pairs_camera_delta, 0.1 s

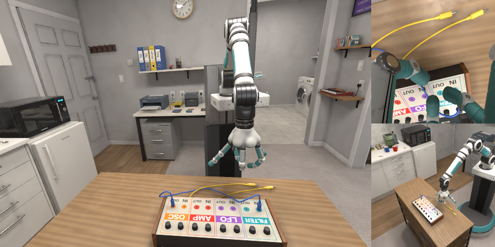R 209 153 629, 7 96 27, 23 25 -94, 26, tips 0 -21 133, 111 -36 131, 12 17 132, -12 16 132, -111 -36 131. Base. Camera 505, -7 -94 -33

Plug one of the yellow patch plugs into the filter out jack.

position x=+54 y=-8 z=+15 rotation rx=+2.6 ry=+11.0 rz=+3.4 grip=-1 thumb thumb_x=+0 thumb_y=+0 thumb_z=+0 index index_x=+2 index_y=-1 index_z=-2 middle middle_x=+0 middle_y=+1 middle_z=+0 ring ring_x=+0 ring_y=+0 ring_z=+0 little little_x=-2 little_y=-1 little_z=-2 | base forward=+0 left=+0 turn_left=+0.0
